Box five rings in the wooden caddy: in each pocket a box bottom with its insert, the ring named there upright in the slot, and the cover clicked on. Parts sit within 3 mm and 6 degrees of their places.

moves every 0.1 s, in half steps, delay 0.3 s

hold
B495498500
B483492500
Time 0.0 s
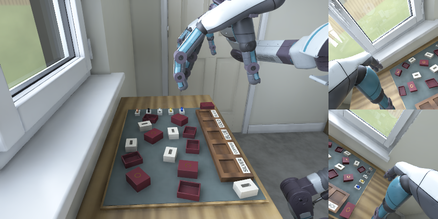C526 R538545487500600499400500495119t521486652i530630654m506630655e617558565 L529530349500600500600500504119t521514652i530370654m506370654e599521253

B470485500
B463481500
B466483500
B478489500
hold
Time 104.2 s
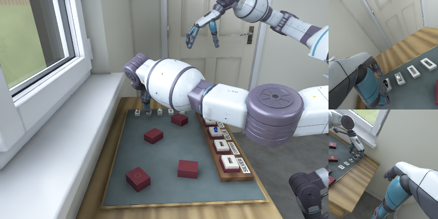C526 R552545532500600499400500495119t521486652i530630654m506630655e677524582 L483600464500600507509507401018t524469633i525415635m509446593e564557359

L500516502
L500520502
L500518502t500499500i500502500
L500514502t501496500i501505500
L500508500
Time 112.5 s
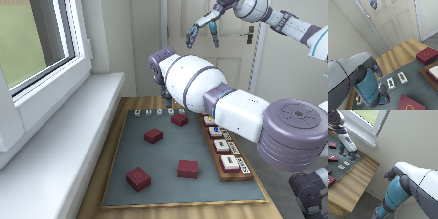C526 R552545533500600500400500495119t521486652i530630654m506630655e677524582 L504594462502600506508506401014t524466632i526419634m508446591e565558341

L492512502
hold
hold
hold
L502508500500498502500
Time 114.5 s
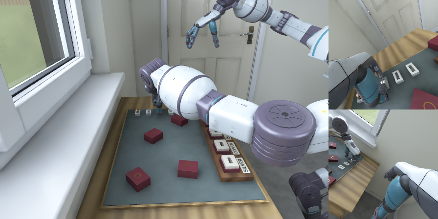C526 R552545533500600499400500495119t521486652i530630654m506630655e677524582 L496604465499600506509506401008t524465633i527426636m508446593e565563348

L500500500t501495499i501506498m500500496
L500496500t501494498
L500492500t501493498i501507497m500500497
L500486500
L500482500t500491497i501508496m501499497
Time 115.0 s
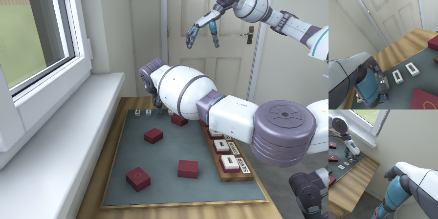C526 R552545533500600499400500495119t521486652i530630654m506630655e677524582 L495604465499600506509506401007t524463633i527426636m508446587e565563348

L502474498
L506468492t501490496i502510495m500499498e498478488
L515464470500500496500
L526466447500500494500t501489496i502511495m500500498
L540472425500500492500
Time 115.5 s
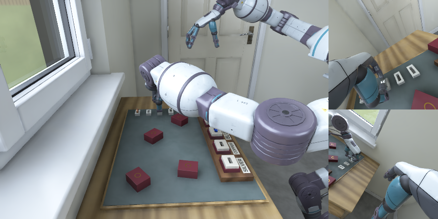C526 R552545533500600499400500495119t521486652i530630654m506630655e677524582 L496600464499600506509506401007t524463633i527426636m509445583e565561348

L547476412500500492500e517500405
L551482404500500490500m500500498e523500401
L551486404500502490500e527502405
L551490404500502488500e531506409
L551494406500502488500e535508411
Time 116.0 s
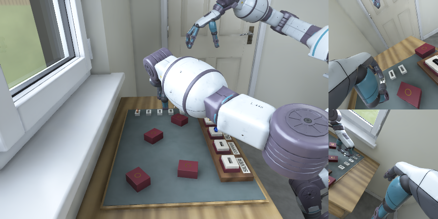C526 R552545533500600499400500495119t521486652i530630654m506630655e678524582 L503593450503600506510506401007t524463633i527426636m509445580e567559332

L551494404500500488500e539508413
L551494404500500490500e541506415
L553498404500502488500e545506417
L551500404500502488500e548506420
L551500404500502488500e552504422
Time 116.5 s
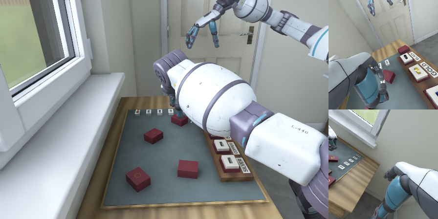C526 R552545533500600499400500495119t521486652i530630654m506630655e678524582 L517590426510599506510505401007t524463634i527426636m509445579e575560308

L551502402500502488500
L551504402500500488500
L551504404500500490500
L553506404498502490500e562498430
L551510406498502488500e562494434
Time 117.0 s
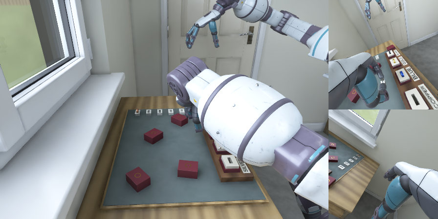C526 R552545533500600499400500495119t521486652i530630654m506630655e678524582 L530589402518598506509505401007t524463634i527426636m509445579e588561287

L545512415
L538514429500500492500
L528514447500502492500
L519514465
L509514482
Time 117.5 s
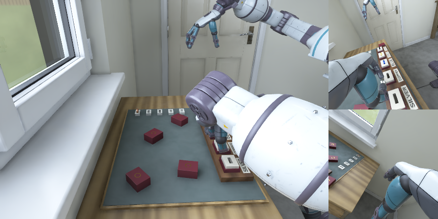C526 R552545533500600499400500495119t521486652i530630654m506630655e677524582 L543591379525597506509504401007t524463634i527426636m509445579e604562269

L504514494
hold
hold
hold
L498502498500500498500
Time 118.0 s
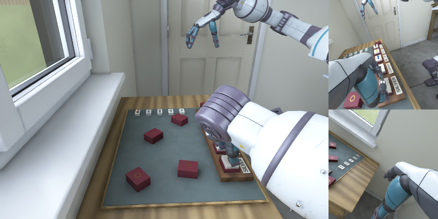C526 R552545533500600499400500495119t521486652i530630654m506630655e677524582 L548594370528596506509504400007t524463634i527426636m509445579e611563264

L496506496
L496508498
L498506500
L496502500500500504500
L496500500500500510500
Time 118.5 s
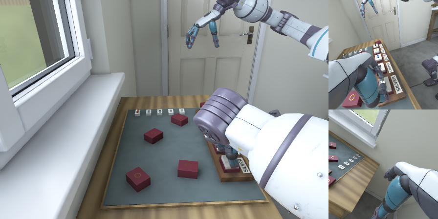C526 R552545533500600499400500495119t521486652i530630654m506630655e677524582 L547595370529595506509503400007t524463634i527426636m509445579e611563265

L500498500499500520500
L504498500499500528500e527486477
L508498498499500532500
L508500500501500530500
L506502500501500524500
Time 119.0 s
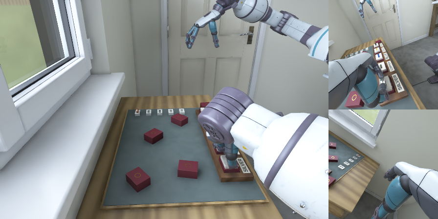C526 R552545533500600499400500495119t521486652i530630654m506630655e677524582 L547596370520598505508504400007t524463634i527426636m509445579e612564264

L504506500501500518500
L504508500
L504508500502500500500
hold
hold
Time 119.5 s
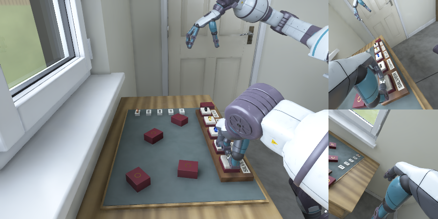C526 R552545533500600499400500495119t521486652i530630654m506630655e677524582 L547597370499600505508505400007t524462634i527426636m509445579e619562258

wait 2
L500500500498502500500t501495498i501506497
Lt499500500i500501500
L500500500500502500500t500501500i500499500
L500500500t500501500
Lt500501500i500498500
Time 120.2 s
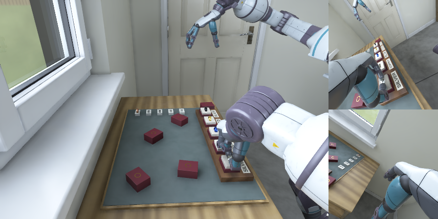C526 R552545533500600499400500495119t521486652i530630654m506630655e677524582 L547597370500600506507506400007t524463634i527426636m509445579e620562258

Lt500504500i499494499m500501506
Lt500507500i499491499m500502509
L500496502t501508501i499491499m500501511
L498484502500498500500t500504500m500500508
L494472506t500500499
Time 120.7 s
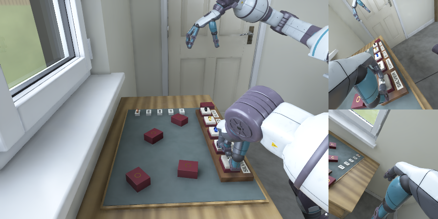C526 R552545533500600499400500495119t521486652i530630654m506630655e677524582 L547597370500600506506506400010t524464634i526423636m509445580e620562258

L477470527500498502500t500498499m500499503
L460476551i500501500e443492538
L442484572500500502500t500499500i500502500m500500501
L432486580500500504500t500497499i500504499m500500497
L429492584500498504500t500499500i500500499m499500500
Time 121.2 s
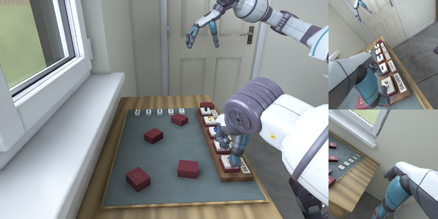C526 R552545532500600499400500495119t521486652i530630654m506630655e677524582 L546593372499600506507506400019t524470633i525415635m509446592e617562260

L429494584500498506500i500499500
L431496586m500500502e428496576
L429496586500500506500e432492578
L429498586500500506500e436494580
L429504586500498508500e441498584
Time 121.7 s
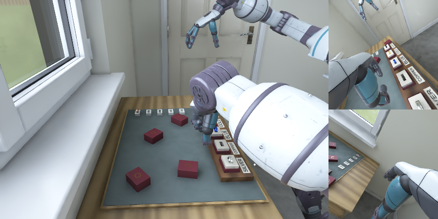C526 R552545533500600500400500495119t521486652i530630654m506630655e677524582 L529590392498600506508506400017t524468633i526416635m508446592e597562277

L429502586e445498586
L429504586500498506500e449498590
L429506584500500506500e453496592
L429506584500500508500e457492591
L429506584e461492595
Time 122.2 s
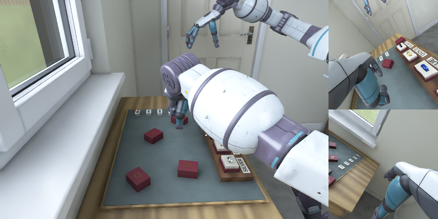C526 R552545533500600500400500495119t521486652i530630654m506630655e677524582 L511589414494600505508506400017t524468633i526416635m509446593e581560298

L429510586500498508500e465494599
L429510586e469492603
L431514584500498506500e473492607
L431516584500500506500e478492615
L431520582500500508500e484492617
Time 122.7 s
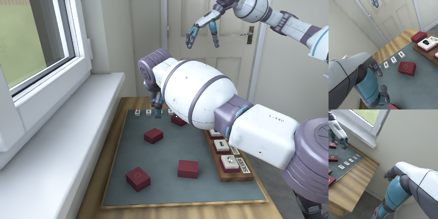C526 R552545533500600500400500495119t521486652i530630654m506630655e677524582 L493591435491599505508506401017t524468633i526416635m509446593e569559323

L438522574500498508500e489492608
L448524562
L463522543
L475522527500500504500
L486518512
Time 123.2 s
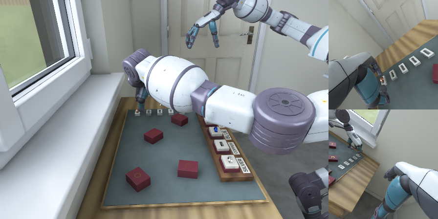C526 R552545533500600500400500495119t521486652i530630654m506630655e677524582 L476595456487599506508507401017t524468633i526416635m509446593e564556353

L492514504e500496504
hold
L498502498
hold
hold
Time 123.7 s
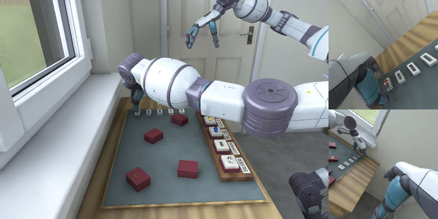C526 R552545533500600499400500495119t521486652i530630654m506630655e677524582 L470600464486599506508507401017t524468633i526416635m509446593e564556366

L502506502500500502500
L502512504502500504500
L502518502
L500518500t500498500i500502500
L500514500t500495500i500505500
L500508500
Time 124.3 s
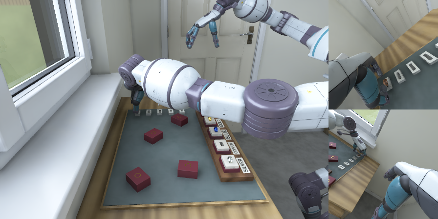C526 R552545533500600499400500495119t521486652i530630654m506630655e677524582 L470601464484599506508508401017t524468633i526416635m509446593e564556364

Li501505500
Li501505500
Lt500499500i501505500
Lt500498500i500505500
Lt500497500i499500500
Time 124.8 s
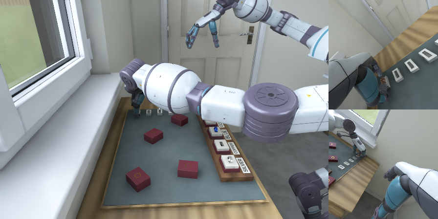C526 R552545533500600499400500495119t521486652i530630654m506630655e677524582 L470604464484598507508508401010t524464633i526421635m509446593e564558364

Lt500500499i500501499
Lt500499498i500503498m500500497
Lt500498499i501505499m500500496
hold
Lt501496499i501504499m500500497
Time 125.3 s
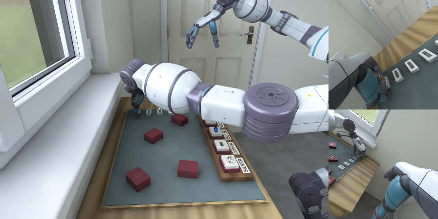C526 R552545533500600499400500495119t521486652i530630654m506630655e677524582 L470604464484598507508508401007t524462633i526424635m509446593e564558364

Lt501495499i501505498m500500497
L500498500t501494498m500500496
L500494500t501493498i501506497
L500488500
L500480500t501492498i501508497m500500498
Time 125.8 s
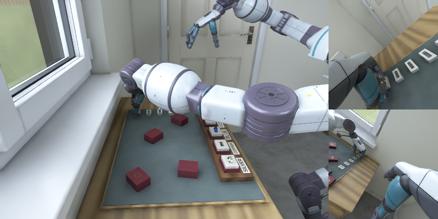C526 R552545533500600499400500495119t521486652i530630654m506630655e677524582 L470603464484598507508508401007t524463633i527426636m509445588e564558364

L502472498
L506468494t501491496i501509496m500499497
L523466477500500498500
L541466459500500494500e500490424
L558470440500500492500t501489495i502510494m500500498
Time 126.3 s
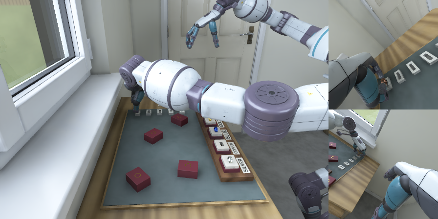C526 R552545533500600499400500495119t521486652i530630654m506630655e677524582 L470600464484598507508508401006t524462634i527426636m509445584e564556363

L570476432502500490500
L576484428502500490500
L576488428500502490500i502510495m500500498e521506393
L576490426500502488500e523502401
L576492426500502488500e527504405
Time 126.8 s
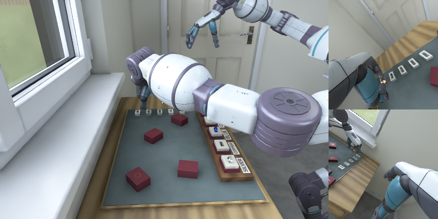C526 R552545532500600499400500495119t521486652i530630654m506630655e677524582 L481592453487599506509507401007t524462634i527426636m509445581e565555344

L576494426500500488500e531512409
L578498426500500488500e533512413
L578500426500502488500e537508413
L576498426500502488500e541504415
L576498426500502488500e543506419
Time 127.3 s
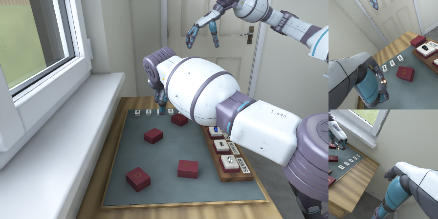C526 R552545533500600499400500495119t521486652i530630654m506630655e678524582 L501590434494600506509507401007t524462634i527426636m509445579e571557318

L576500426500502488500e548506420
L578504426500500488500e550508422
L578506426500500488500e554504422
L576508426500502488500
L574508428500502488500
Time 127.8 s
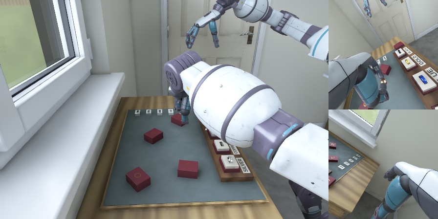C526 R552545533500600499400500495119t521486652i530630654m506630655e678524582 L520589415502600506509506401007t524462634i527426636m509445579e582559296

L568512434500500488500
L556514444500500490500
L541516459
L527516473500502494500
L516514488
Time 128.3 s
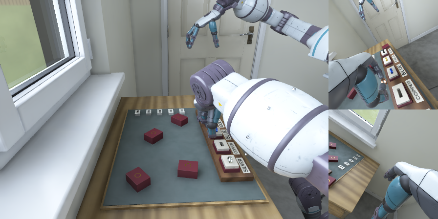C526 R552545532500600499400500495119t521486652i530630654m506630655e678524582 L540591397510599506509505401007t524462634i527426636m509445579e596561277

L506510496
L502508498
Le502492496
hold
hold
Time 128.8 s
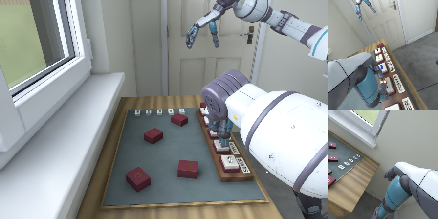C526 R552545533500600499400500495119t521486652i530630654m506630655e677524582 L546595391513599506509505400007t524462634i527426636m509445579e602562272

L496500500500500498500
L494502498
L496504498
L498506498
L498504500500500504500
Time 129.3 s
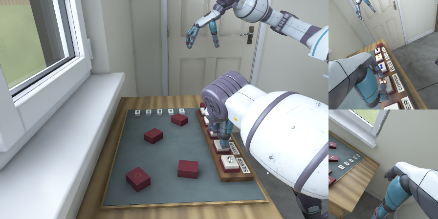C526 R552545533500600499400500495119t521486652i530630654m506630655e677524582 L546595390514599506509504400007t524462634i527426636m509445579e602561271

L496500500500500508500
L500500500501500518500
L504498500501500528500
L508500500499500532500
L508500500499500532500
